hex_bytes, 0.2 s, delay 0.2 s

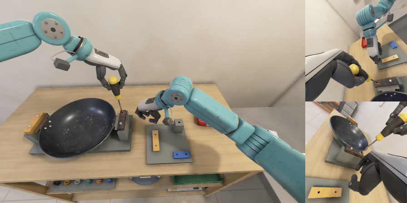R -21 436 312, 0 100 0, -90 0 44, 6, tips 17 32 106, 18 63 108, 6 43 75. L -138 284 360, -1 100 1, -90 0 -43, 22, tips 16 -26 124, 24 -64 126, 6 -63 125. Base. Head -3 46. Camera 578, 0 72 70, 100 0 0

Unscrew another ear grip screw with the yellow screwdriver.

800800800800800800EFB8008008008008008008008008007F47EB8017F580438BEB8800800800800800800800800800800800800800800
